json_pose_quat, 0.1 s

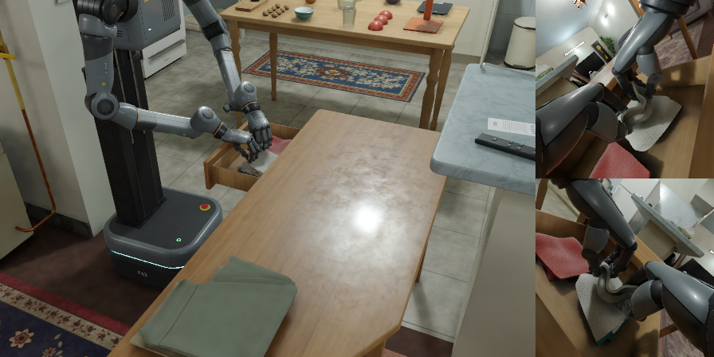R 443 -24 673, 27 7 -96, 92 27 28, 2, tips 18 42 122, 25 59 125, 6 62 125, -13 54 121. L 456 48 675, 23 -19 -96, -70 64 -30, 4, tips 17 -37 123, 24 -58 124, 6 -58 124, -13 -53 121. Base. Camera 1103 -1449 1657, -31 76 -57, 93 37 -1
{"right": {"position": [0.443, -0.024, 0.673], "rotation": [0.089, 0.595, 0.792, 0.109], "gripper": 0.002, "thumb": [0.018, 0.042, 0.122], "index": [0.025, 0.059, 0.125], "middle": [0.006, 0.062, 0.125], "ring": [-0.013, 0.054, 0.121]}, "left": {"position": [0.456, 0.048, 0.675], "rotation": [0.066, -0.399, 0.904, -0.134], "gripper": 0.004, "thumb": [0.017, -0.037, 0.123], "index": [0.024, -0.058, 0.124], "middle": [0.006, -0.058, 0.124], "ring": [-0.013, -0.053, 0.121]}, "base": [0.000, 0.000, 0.000]}

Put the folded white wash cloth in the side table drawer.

{"right": {"position": [0.441, -0.024, 0.668], "rotation": [0.086, 0.595, 0.792, 0.108], "gripper": 0.000, "thumb": [0.021, 0.068, 0.108], "index": [0.023, 0.039, 0.117], "middle": [0.006, 0.051, 0.120]}, "left": {"position": [0.455, 0.048, 0.671], "rotation": [0.064, -0.400, 0.905, -0.128], "gripper": 0.000, "thumb": [0.019, -0.051, 0.118], "index": [0.024, -0.049, 0.121], "middle": [0.006, -0.055, 0.122]}}
